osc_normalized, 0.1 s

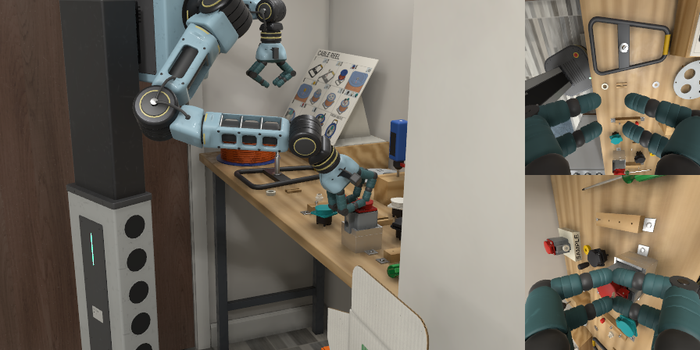R 202 -528 120, 64 -21 -74, -70 24 -67, 0, tips 19 -6 109, 19 7 109, -19 7 109, -19 -7 109. L 440 -14 289, 0 1 -100, 89 -46 0, 22, tips 19 19 109, 19 -19 109, -19 -19 109, -19 19 109. Base. Camera -914 -1341 575, 68 68 -28, 71 -71 -1

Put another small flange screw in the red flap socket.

[-0.002, 0.000, 0.004, 0.034, 0.093, -0.041, 1.00, 0.000, 0.000, 0.000, 0.000, 0.000, 0.000, 0.000, 0.000, 0.000, 0.000, 0.000, 0.000, 0.000, 0.000, 0.000, 0.000, 0.000, 0.000, 0.60, 0.000, 0.000, 0.000, 0.000, 0.000, 0.000, 0.000, 0.000, 0.000, 0.000, 0.000, 0.000, 0.000, 0.000, 0.000]
